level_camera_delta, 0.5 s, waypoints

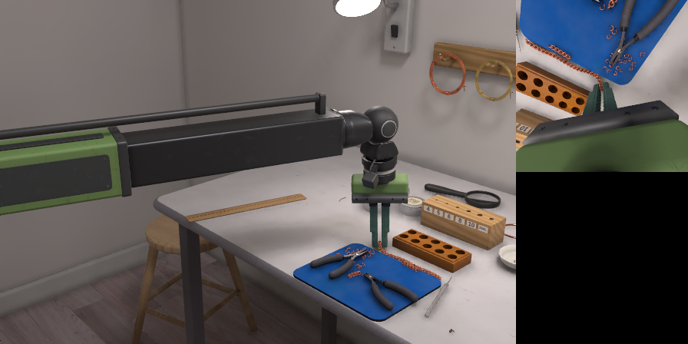R 248 598 1156, 6 100 3, -98 6 17, 8. Camera 616, -1 36 93, 100 2 0

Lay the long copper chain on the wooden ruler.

R499374500500500499499
